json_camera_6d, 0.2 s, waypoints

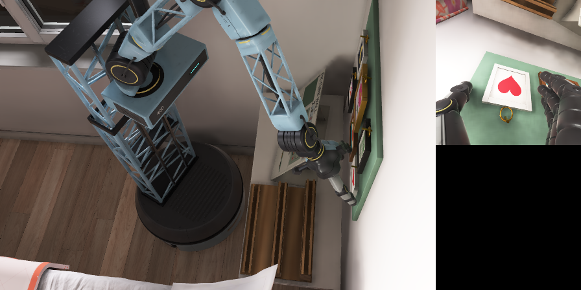R 392 94 1321, 64 41 64, -5 -81 58, 136, tips 0 -87 174, 30 73 178, 0 73 178, -30 86 178. Camera 1674, -14 -48 -86
{"arm": {"position": [0.392, 0.094, 1.321], "rotation": [-0.763, 0.406, 0.502, -0.053, -0.814, 0.578], "gripper": 0.136, "thumb": [0.000, -0.087, 0.174], "index": [0.030, 0.073, 0.178], "middle": [0.000, 0.073, 0.178], "ring": [-0.030, 0.086, 0.178]}}

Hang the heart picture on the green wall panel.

{"arm": {"position": [0.362, 0.092, 1.325], "rotation": [-0.762, 0.411, 0.500, -0.059, -0.813, 0.579], "gripper": 0.133, "thumb": [0.000, -0.081, 0.176], "index": [0.030, 0.074, 0.178], "middle": [0.000, 0.073, 0.178], "ring": [-0.030, 0.085, 0.178]}}
